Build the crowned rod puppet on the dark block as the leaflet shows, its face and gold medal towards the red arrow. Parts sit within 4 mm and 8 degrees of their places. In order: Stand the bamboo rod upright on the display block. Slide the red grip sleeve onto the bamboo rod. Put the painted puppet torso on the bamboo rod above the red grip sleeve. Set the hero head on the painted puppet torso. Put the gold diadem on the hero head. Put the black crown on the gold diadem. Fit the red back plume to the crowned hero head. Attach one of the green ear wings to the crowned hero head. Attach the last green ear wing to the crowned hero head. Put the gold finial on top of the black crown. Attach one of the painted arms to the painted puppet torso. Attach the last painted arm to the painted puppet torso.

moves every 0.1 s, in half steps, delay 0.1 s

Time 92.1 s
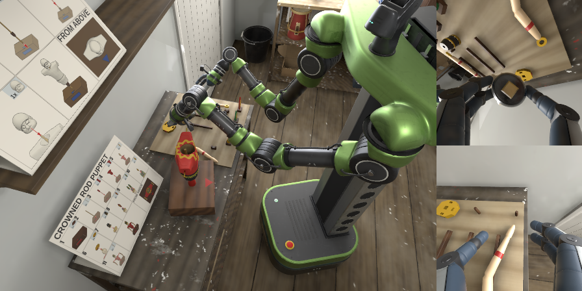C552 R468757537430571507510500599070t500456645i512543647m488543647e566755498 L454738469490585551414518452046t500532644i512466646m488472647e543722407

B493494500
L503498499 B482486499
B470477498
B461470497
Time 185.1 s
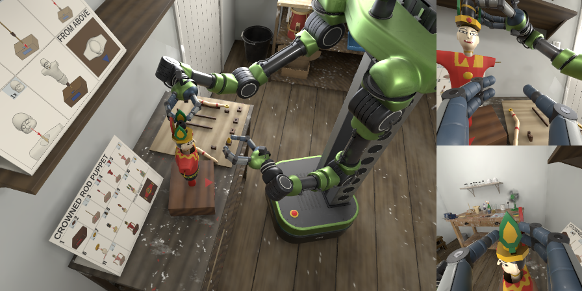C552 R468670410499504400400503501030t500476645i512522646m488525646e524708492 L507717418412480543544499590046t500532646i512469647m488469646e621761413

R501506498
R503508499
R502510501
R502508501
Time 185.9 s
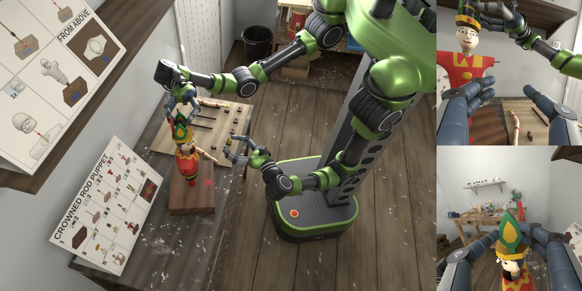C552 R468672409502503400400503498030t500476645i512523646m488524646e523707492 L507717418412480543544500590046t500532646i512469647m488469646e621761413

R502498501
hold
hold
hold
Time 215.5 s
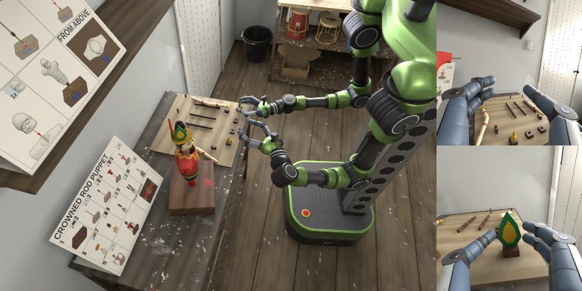C552 R522767517405502532532499595044t500469646i512530647m488529647e666757521 L523717438423480561562500578046t500532646i512469647m488469646e632761409

R503500499502500505500i500495500
R502500501t500505500i500495500m500494500
Rt500505500i500495500m500494500
Rt500501500i500495500m500499500
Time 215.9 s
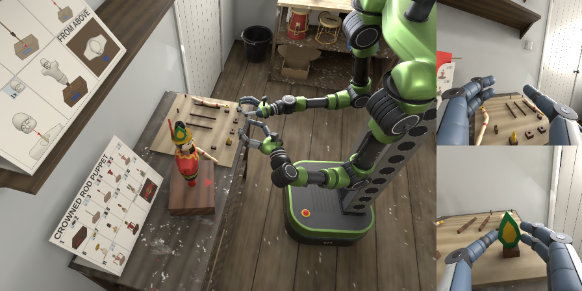C552 R522767517405499532532499595035t500473646i512525647m488525647e666757521 L523717438423480561562500578046t500532646i512469647m488469646e632761409

Ri500495500
Ri500495500
Rt500505499i500498500m500495499
Rt500510497i500496498m500492498
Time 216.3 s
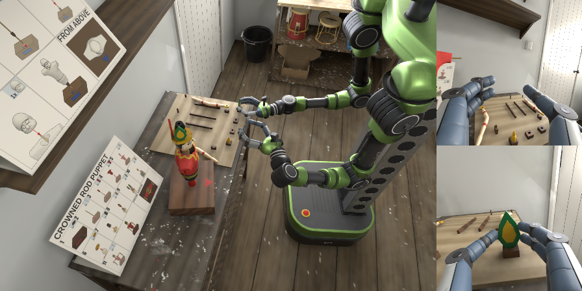C552 R522767517405499532532499595033t500473646i512522647m488525647e666757521 L523717438423480561562500578046t500532646i512469647m488469646e632761409

hold
R502496501t500510497i500494498m500492498
R502486501t500510497
R502474501t500511497i500493498m500491497
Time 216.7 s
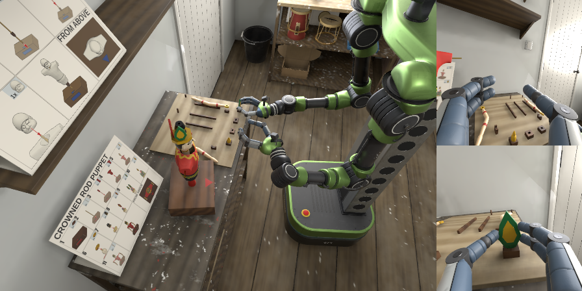C552 R522767517405499532532499595031t500475645i512522646m488524647e666757521 L523717438423480561562499578046t500532646i512469647m488469646e632761409

R502468501t500512497i500492498m500490497
R502468501t500513496i500491497m500489497
R502478501t500513496
hold
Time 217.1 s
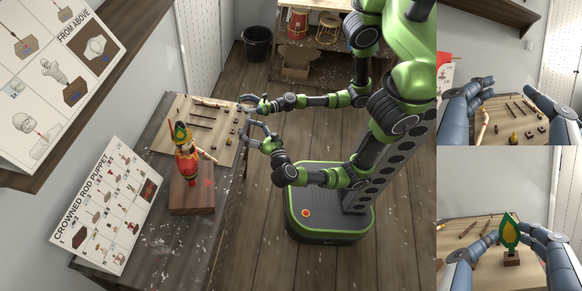C552 R522761517405499532532499595030t500475645i512522646m488524647e667756521 L523717438423480561562500578046t500532646i512469647m488469646e632761409

Rt500513496m500488497
hold
hold
R495482487499492502500
R488462474499482502500
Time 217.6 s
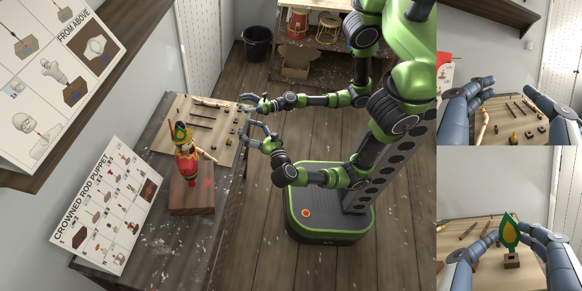C552 R522761517405499532532499595030t500476645i512522646m488524647e667756521 L523717438423480561562500578046t500532646i512469647m488469646e632761409

R478438458499470502500
R470424450500462500500
R468416443500458500500
R466414442498456499500
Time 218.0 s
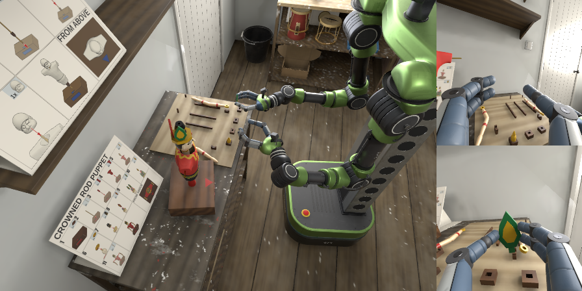C552 R518750509401499513513500599030t500476645i512522646m488524647e663758519 L523717438423480561562500578046t500532646i512469647m488469646e632761409

R467412440498454499500
R466410442497454501500
R467410440499454502500
R464410441499456502500
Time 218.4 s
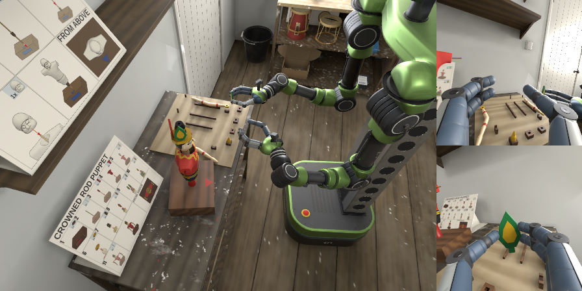C552 R511734498401499486486501599030t500476645i512522646m488524647e649760519 L523717438423480561562499578046t500532646i512469647m488469646e632761409

R464410441500456500500
R465410439498456499500
R465412439498454499500
R463410438497454501500
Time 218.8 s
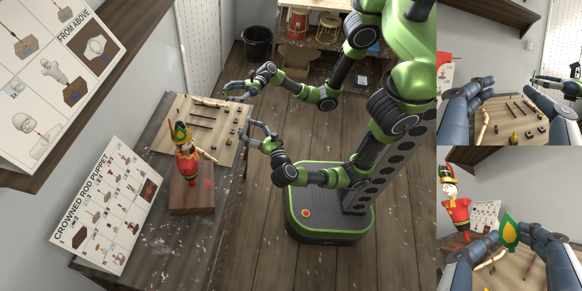C552 R505718486408499460460502592030t500476645i512522646m488524647e628760520 L523717438423480561562500578046t500532646i512469647m488469646e633761409

R462410440497454501500
R462410440497454501500
R463410438499456502500
R463410438500456500500
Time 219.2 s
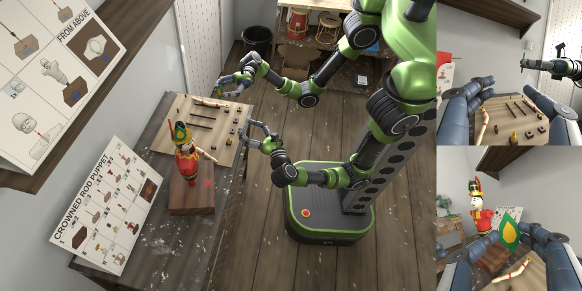C552 R498703474424498436436503576030t500476645i512522646m488524647e604754521 L523717438423480561562500578046t500532646i512469647m488469646e633761409

R463410438498456499500
R463410438498456499500
R462412440497456501500
R463412438499456502500
